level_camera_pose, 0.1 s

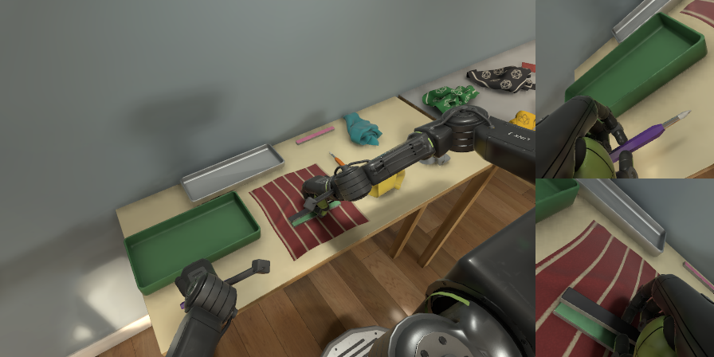R 113 727 552, 1 100 0, -51 0 86, 6, tips 17 29 107, 19 56 108, 6 44 64, -10 42 58, -21 41 52. L -139 682 290, 0 100 -1, 52 -1 -85, 1, tips 17 -35 106, 18 -57 109, 6 -44 65, -10 -42 57, -22 -41 52. Base. Camera 1515, -2 74 68, 100 2 0
R528682388501600500449500586006t500500500i500500500m500500500r500500500l500500500 L465670322500600499552499415001t500500500i500500500m500500500r500500500l500500500 B500500500

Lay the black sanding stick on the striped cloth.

Rt500499500i500501500l501500500 L465670322500600499552499415000t501495498i501504498l501501501
